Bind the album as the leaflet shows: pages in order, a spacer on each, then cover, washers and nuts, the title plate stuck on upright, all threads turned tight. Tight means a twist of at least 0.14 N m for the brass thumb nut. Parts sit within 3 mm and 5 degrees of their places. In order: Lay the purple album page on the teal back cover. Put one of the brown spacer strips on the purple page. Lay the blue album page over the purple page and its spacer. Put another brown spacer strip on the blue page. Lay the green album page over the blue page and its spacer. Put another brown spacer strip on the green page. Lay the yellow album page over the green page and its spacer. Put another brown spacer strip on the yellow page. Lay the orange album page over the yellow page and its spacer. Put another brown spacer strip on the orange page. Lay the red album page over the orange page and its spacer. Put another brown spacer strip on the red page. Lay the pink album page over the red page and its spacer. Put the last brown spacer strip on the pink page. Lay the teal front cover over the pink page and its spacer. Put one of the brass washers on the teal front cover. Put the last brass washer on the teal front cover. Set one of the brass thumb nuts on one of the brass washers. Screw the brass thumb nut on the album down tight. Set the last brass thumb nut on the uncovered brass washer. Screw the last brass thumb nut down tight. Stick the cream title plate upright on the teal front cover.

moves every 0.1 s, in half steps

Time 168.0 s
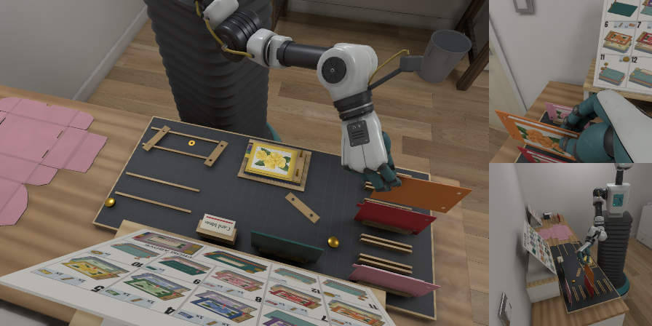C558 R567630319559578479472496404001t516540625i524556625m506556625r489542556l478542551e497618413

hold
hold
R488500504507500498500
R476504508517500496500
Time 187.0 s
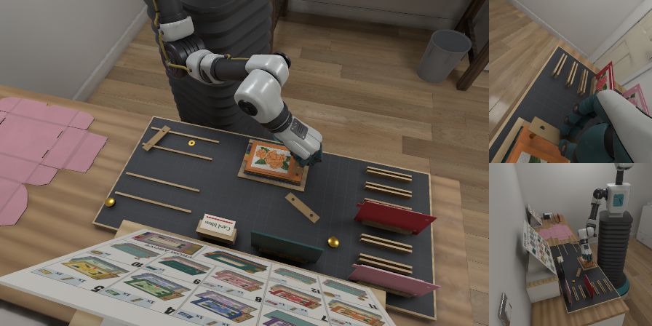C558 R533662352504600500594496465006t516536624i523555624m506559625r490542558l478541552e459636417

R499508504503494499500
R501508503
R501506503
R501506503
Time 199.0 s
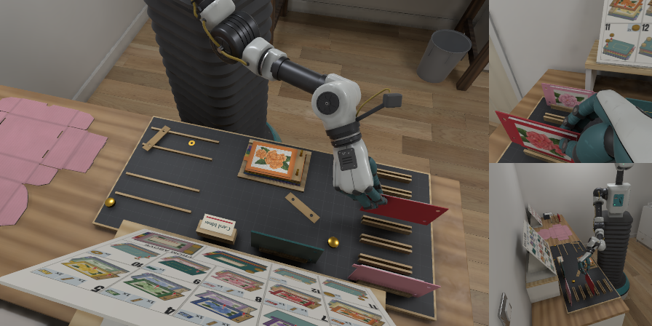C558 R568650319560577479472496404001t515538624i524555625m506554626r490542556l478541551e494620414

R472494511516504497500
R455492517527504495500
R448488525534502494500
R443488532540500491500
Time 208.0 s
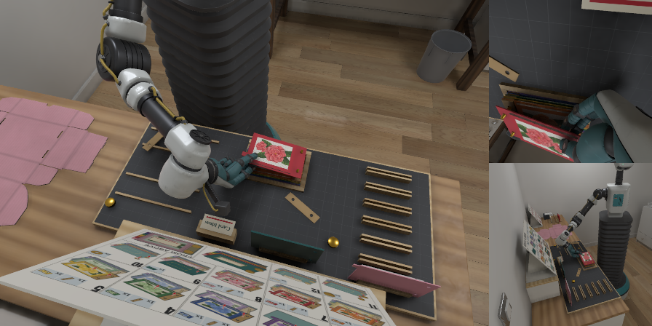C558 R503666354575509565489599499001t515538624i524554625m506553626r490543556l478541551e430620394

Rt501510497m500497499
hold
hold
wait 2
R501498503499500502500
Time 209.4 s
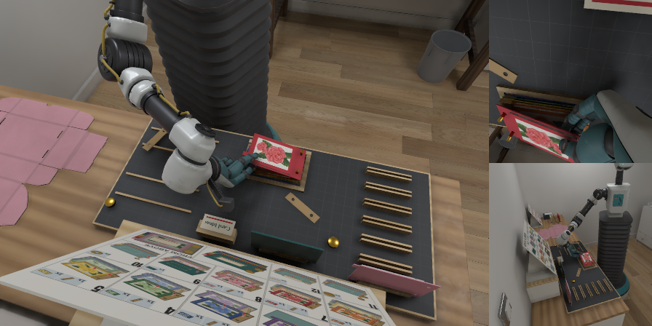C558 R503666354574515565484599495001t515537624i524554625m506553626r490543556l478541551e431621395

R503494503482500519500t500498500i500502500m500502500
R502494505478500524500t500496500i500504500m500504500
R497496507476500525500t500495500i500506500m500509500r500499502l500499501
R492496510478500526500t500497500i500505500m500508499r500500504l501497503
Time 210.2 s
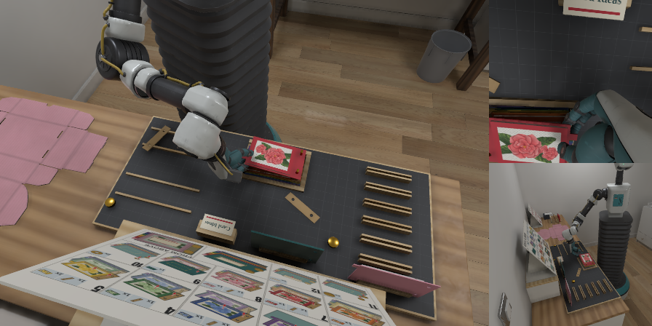C558 R499667356565550557458587473015t515532624i524561625m506564625r490540563l478539556e427624400

R466494511496498505500m500497501r500501503
R467490509497498503500r500500502l501500502
R470478506497500503500r500500501l501500502
R473468505
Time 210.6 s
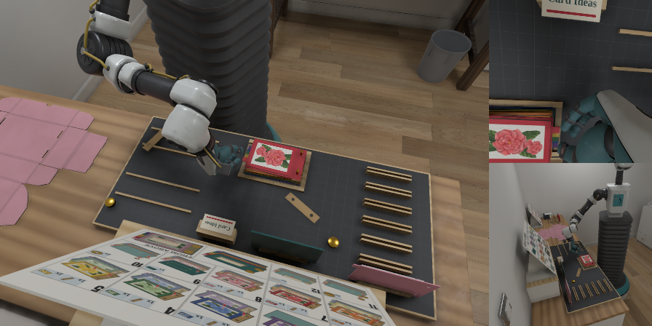C558 R492665357564553556456585470014t515532624i524561625m506561626r490540566l479539559e418620400

R478462500
R483466500l500500501
R492476499
hold
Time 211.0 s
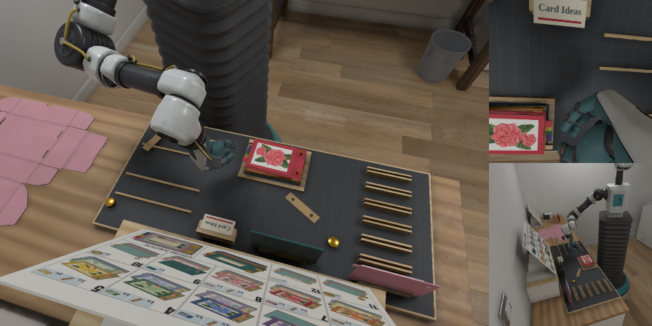C558 R489660357564553556456585470014t515532624i524561625m506561626r490540566l479539559e411612396

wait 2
R501498503
hold
B500500497
B500500486
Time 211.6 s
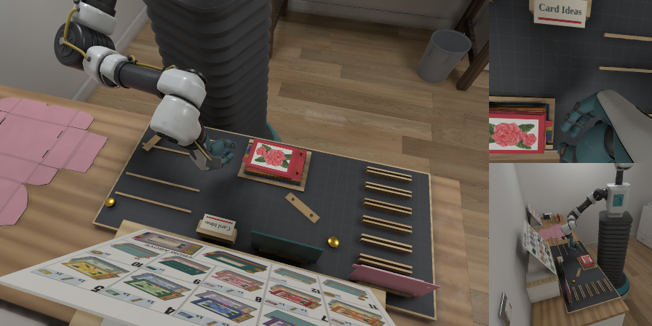C558 R489660357564553556456585471014t515532625i524561625m506561626r490540566l479539560e411612396

B500499472
B501499457
B501499445
B501498434
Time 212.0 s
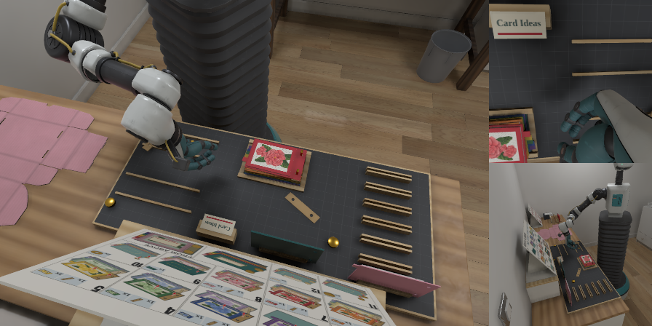C558 R474660356570553548453585476014t515532625i524561625m506561626r490540566l479539560e401612404

B501498428
B501498425
B501498425
B501498428
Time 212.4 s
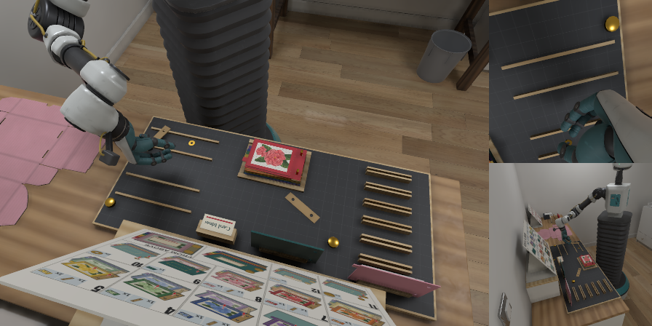C558 R450660358578553535449585485014t515532625i524561625m506561626r490540566l479539560e386612421

B501499436
B500499446
B500499459
B500499473
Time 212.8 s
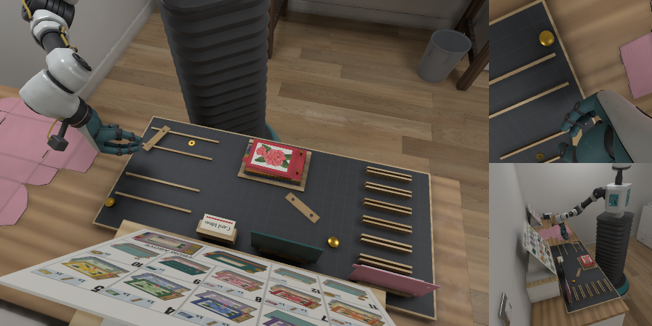C558 R427660365583553519447585495014t515532625i524561625m506561626r490540566l479539560e377612436

B500500488
hold
hold
hold
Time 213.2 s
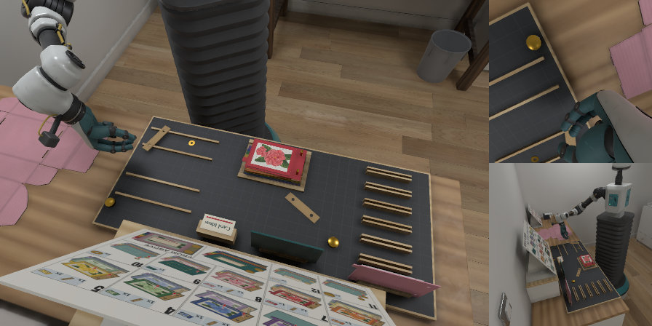C558 R424660366583553517447585496014t515532625i524561625m506561626r490540566l479539560e376612438

hold
hold
R503498503496492500500t500497500i500503500m500503500
R505498504491486501500
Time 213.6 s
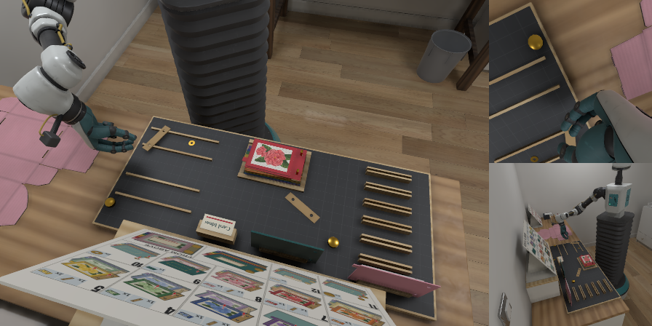C558 R424660366583553518447585495015t515532625i524561625m506562626r490540566l479539560e376612438

R506500507484476503500
R508500507480470503500
R508500507477466504500
R508500507477466504500
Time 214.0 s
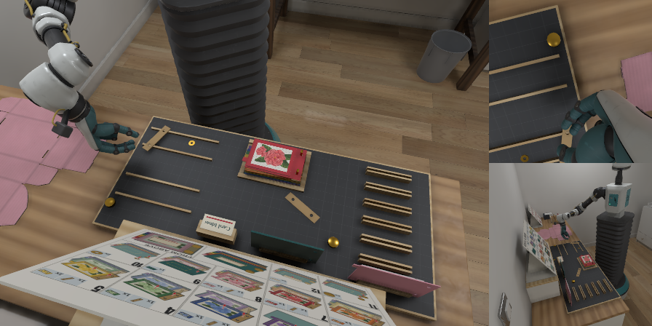C558 R425660367577558528449581472020t515529625i524564625m506564626r490540566l479539560e376613440

R508502507479464505500
R509502510479464505500
R510500508477464504500
R510500508477466504500
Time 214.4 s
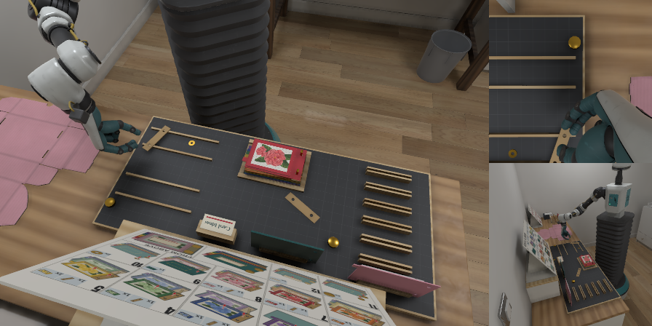C558 R426661369567565536456574448020t515529625i524564625m506564626r490540566l479539560e376615442

R510500508477466504500
R509502510479466505500
R509500510477464504500
R512502509477464504500
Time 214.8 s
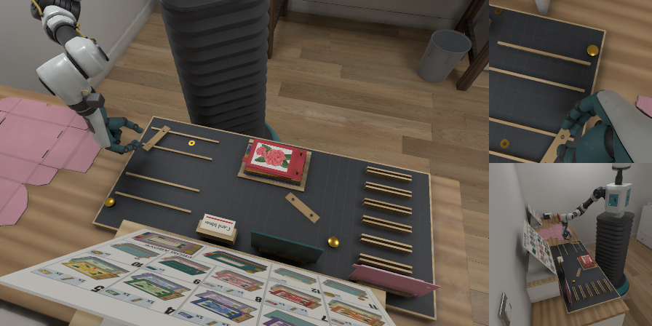C558 R427662371557572540467565431020t515529625i524564625m506564626r490540566l479539560e376616445

R510500508479466505500
R512502509480466503500
R511502511480464503500
R511502511477464504500
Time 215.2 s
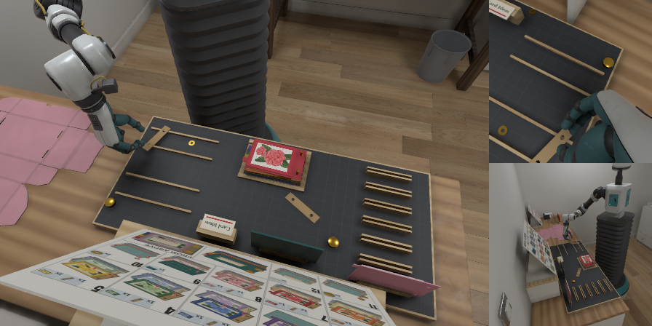C558 R428663373545579541483553417020t515529625i524564625m506564626r490540566l479539560e377617448

R509500510477466504500
R511502511479466505500
R512500509479464505500
R512502509479464505500
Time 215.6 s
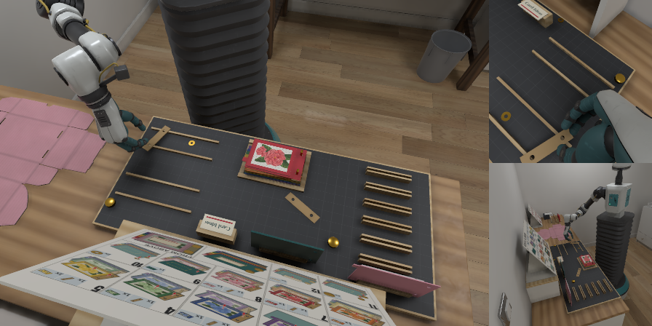C558 R430664374531587538506538408020t515529625i524564625m506564626r490540566l479539560e376618451

R511502511477466504500
R513502511477466504500
R513502511479466505500
R513502511479464505500
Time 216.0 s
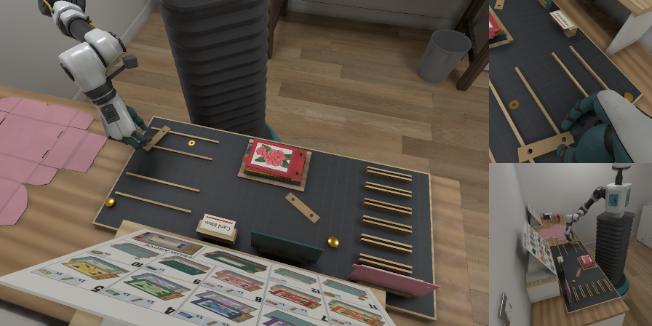C558 R431665376520593531526525407020t515529625i524564625m506564626r490540566l479539560e376618455

R511502511478464507500
R511502511476466506500
R510502512477466504500
R510502512479466505500
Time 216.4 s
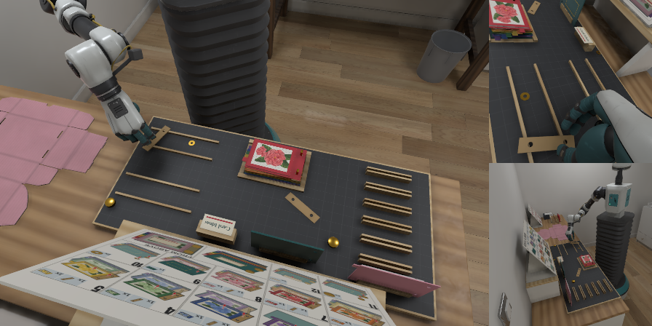C558 R432666378511597520547512413020t515529625i524564625m506564626r490540566l479539560e376618459

R510504512479464505500
R513504511479464505500
R512504513479466505500
R511502511479468505500
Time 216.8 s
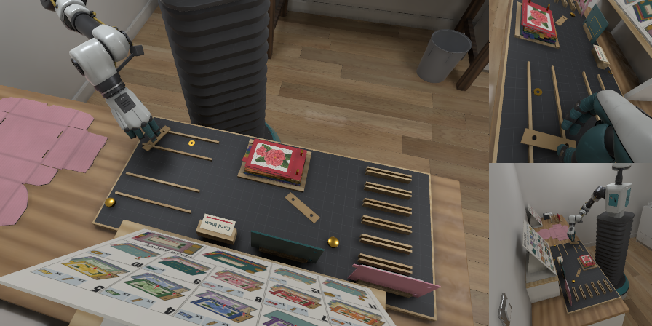C558 R434667380504600507566503425020t515529625i524564625m506564626r490540566l479539560e375618462

R509502510482472504500
R508500507486478503500
R505500504492488504500
hold
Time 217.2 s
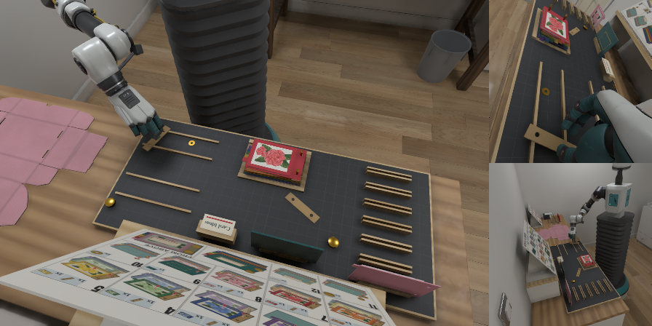C558 R434668381501600499575499434020t515529625i524564625m506564626r490540566l479539560e374617464

hold
R504498500
hold
hold
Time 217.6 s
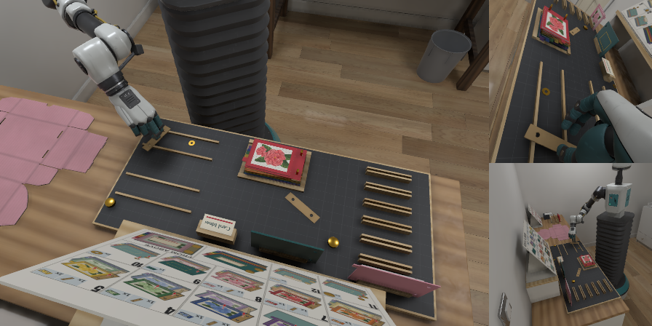C558 R435668381501600499575499434020t515529625i524564625m506564626r490540566l479539560e375618465

R503508499
R503520499
R503530499
R504532500
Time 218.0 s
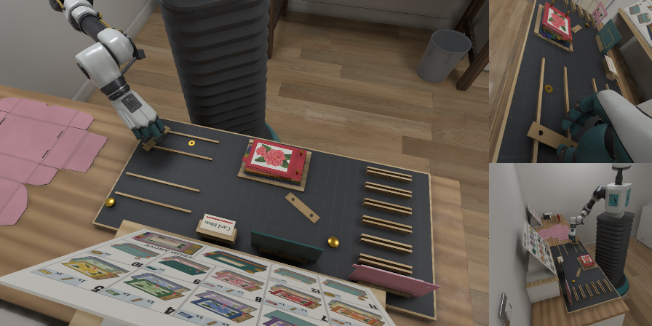C558 R435672381501600499575499434020t515529625i524564625m506564626r490540566l479539560e378620466

R504526500
R503516499
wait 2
R502500501
Rt500501500i500496500m500494500
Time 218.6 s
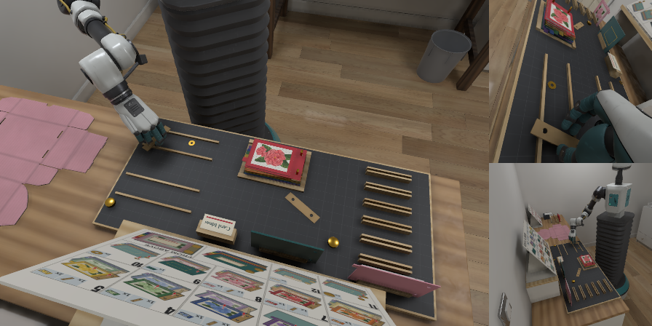C558 R435675381501600499575499434019t515529624i524564625m506564626r490540566l479539560e381623468

hold
Ri500496500m500494499
Ri500495500m500500499
hold
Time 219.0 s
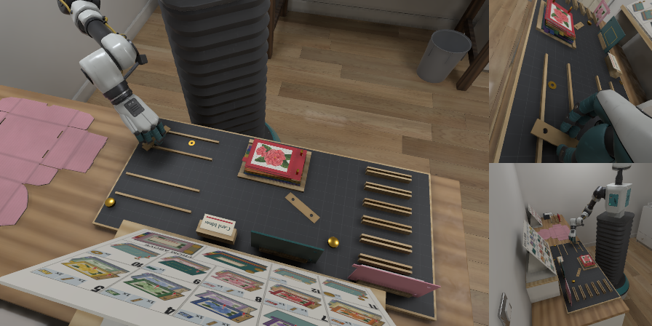C558 R435675381501600499575499434016t515529625i524559625m506560626r490540566l479539560e381623468

hold
Rt500506499i499499499m500496499l500500499
Rt500509498i499498499m500495499r500500497l501500497
Ri499497499
Rt500508498m499495499r500500497l501501497
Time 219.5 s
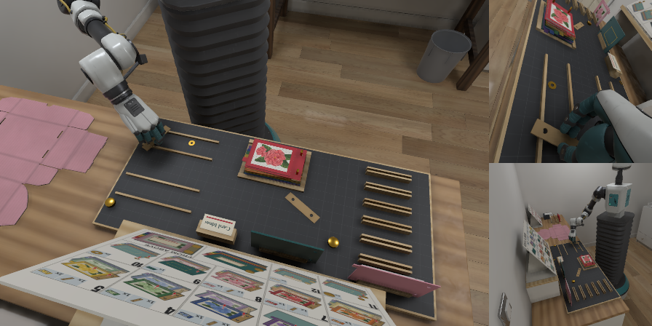C558 R435675381501600499575499434010t515533624i523557625m507559625r490540563l479539557e381623468

Ri500497499r500500497l501500497
Rl500500498
Rr500500497l500500498
hold
hold
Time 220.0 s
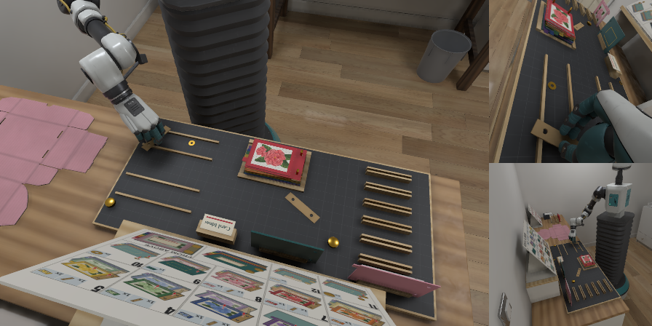C558 R435675381501600499575498434007t515534624i523555624m506558625r490540559l479539554e381623468

R501500498r500501498l500501499
R501496498
R501488498
R502478501t501505499r500501499l500501499
R504470500
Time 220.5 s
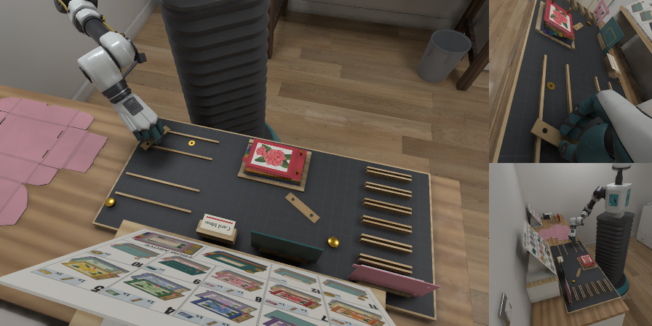C558 R435674381501600499575499434006t515535624i523554624m506558626r490541558l478540553e379622467

R504468500
R503476499
R502486501
hold
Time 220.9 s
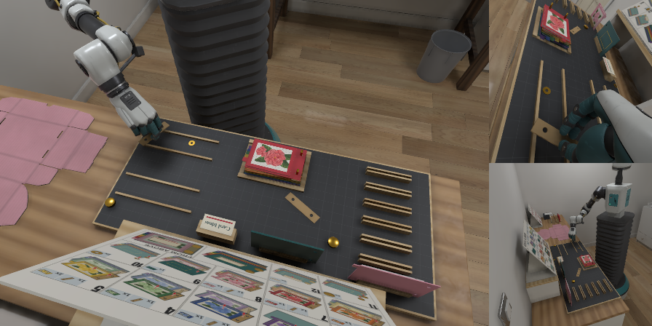C558 R435669381501600499575499434006t515535624i523554624m506558626r490542557l478541552e376619465

hold
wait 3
R505500498
hold
hold
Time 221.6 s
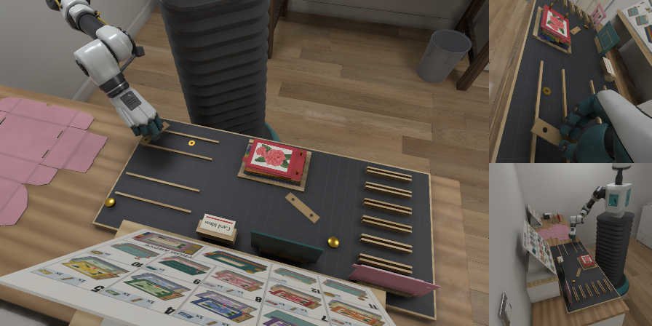C558 R435669381501600499575499434006t515535624i523554624m506558626r490542557l478541552e376619465

hold
R509490486500502500500
R516480474500504500500
R526470459498506499500
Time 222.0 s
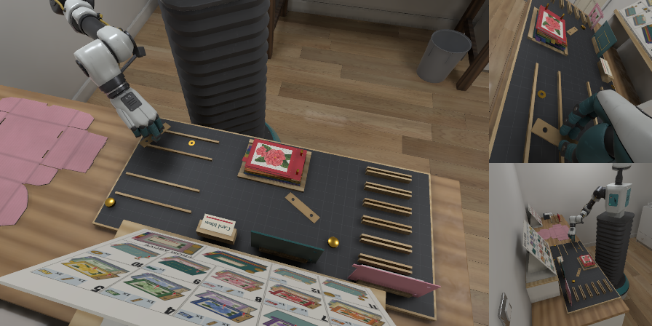C558 R436667378501600499574499433006t515535624i523554624m506558626r490542557l478541552e379621464

R531466452497508501500
R530466454
R526472465497506501500
R516482480
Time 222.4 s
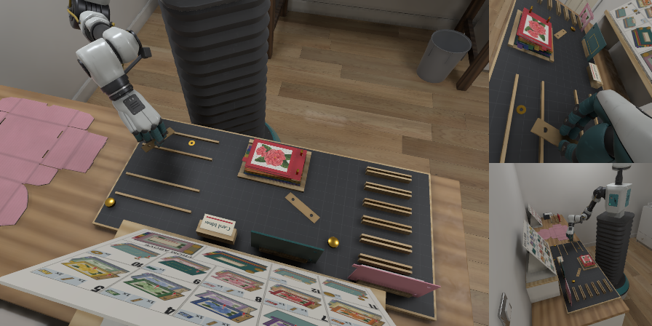C558 R441662370501600498571498430006t515535624i523554624m506558626r490542557l478541552e389629458

hold
hold
hold
hold
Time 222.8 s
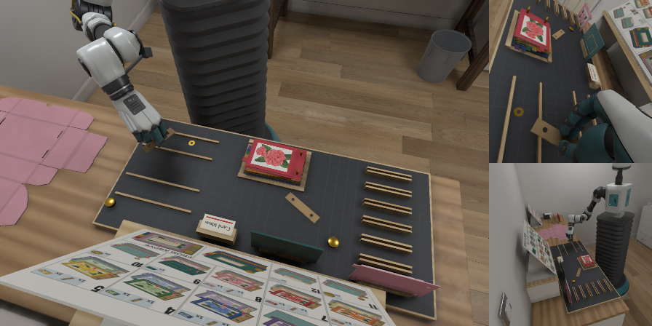C558 R442661369501600497571498429006t515535624i523554624m506558626r490542557l478541552e391630457

B501501504
B505505515
B511512531
B517518547
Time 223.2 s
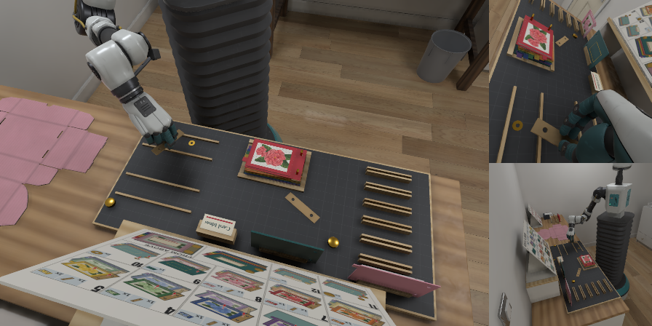C558 R451661366501600497575497434006t515535624i523554624m506558626r490542557l478541552e395630452

B522523559
B524526567
B525527571
B524527572
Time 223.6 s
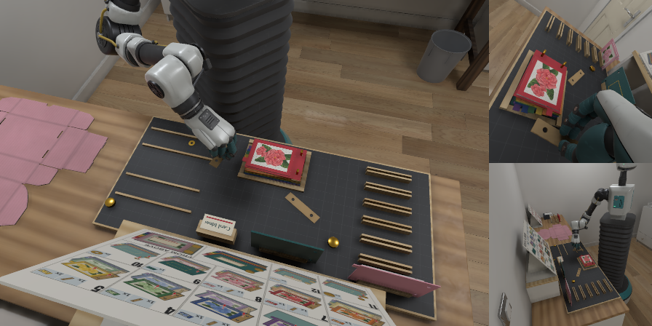C558 R489661358501600498586498449006t515535624i523554624m506558626r490542557l478541552e415630433

B523525567
B520522557
B515517544
B510510528
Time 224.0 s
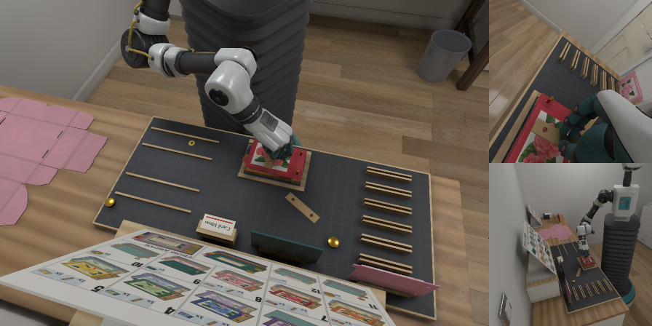C558 R519662357501600498593498463006t515535624i523554624m506558626r490542557l478541552e435630418

hold
hold
R496498500
hold
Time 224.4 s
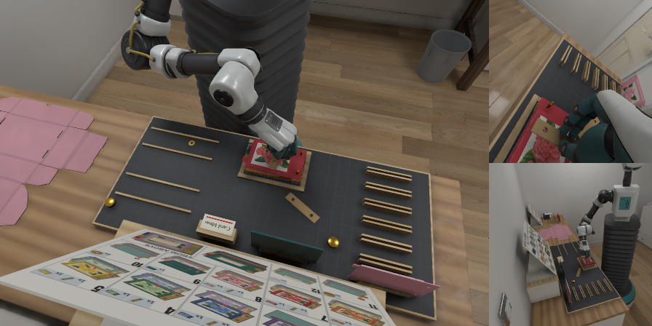C558 R519661357502600498593497464006t515535624i523554624m506558626r490542557l478541552e437629416

hold
hold
hold
hold
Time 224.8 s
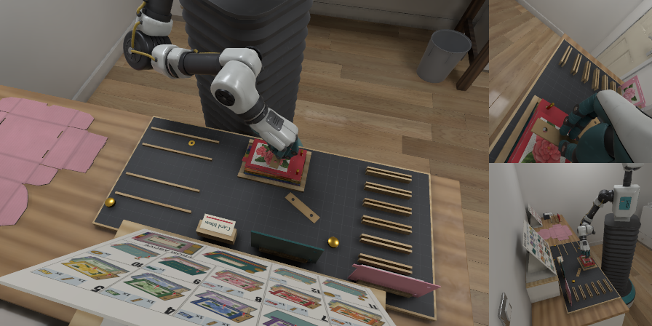C558 R520661357502600498593498464006t515535624i523554624m506558626r490542557l478541552e438630417

hold
hold
hold
R520490497502502501500
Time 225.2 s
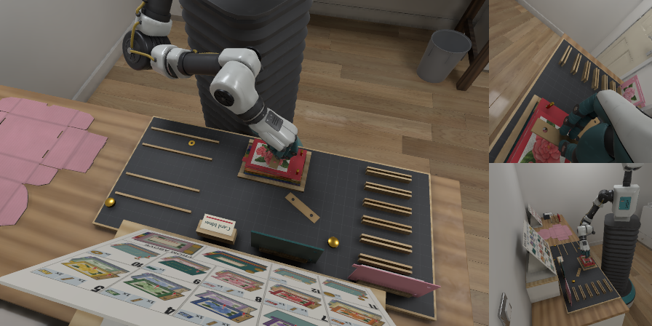C558 R520661357502600498593498464006t515535624i523554624m506558626r490542557l478541552e438630417

R540482491
R559482484503502499500
R565490481503502499500
R554500486
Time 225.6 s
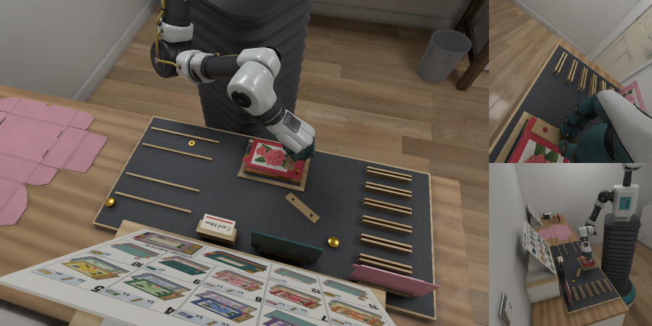C558 R530659354502600500593498462006t515535624i523554624m506558626r490542557l478541552e453636417

R535506492498502499500
R516506497
hold
hold
